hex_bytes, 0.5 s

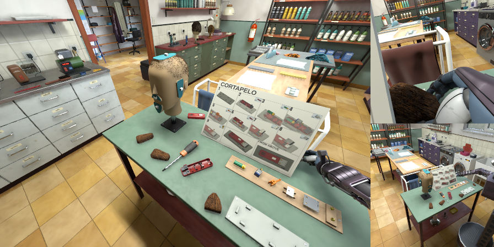R 519 519 394, -37 65 67, 88 3 46, 37, tips 13 13 104, 20 64 105, 5 61 105, -8 34 52, -17 33 47. Base. Head 21 40. Camera 1411, 0 64 77, 100 0 0

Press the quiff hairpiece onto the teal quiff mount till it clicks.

61178956C85E7F87B7BA78008008007FA80C80180080080080280B7E77FC80E7E7800800800800800
